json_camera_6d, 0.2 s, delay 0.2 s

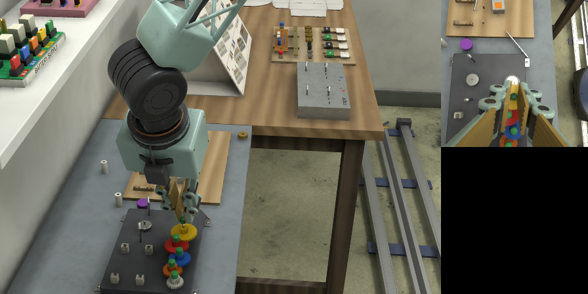R -67 111 1075, 9 60 80, 97 12 -20, 11. Base. Camera 759, 0 -85 -53
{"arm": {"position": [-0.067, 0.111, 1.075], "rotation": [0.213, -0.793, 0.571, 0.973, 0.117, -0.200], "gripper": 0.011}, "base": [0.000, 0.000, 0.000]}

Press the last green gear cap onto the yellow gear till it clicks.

{"arm": {"position": [-0.067, 0.119, 1.081], "rotation": [0.213, -0.793, 0.571, 0.973, 0.117, -0.200], "gripper": 0.000}, "base": [0.000, 0.000, 0.000]}
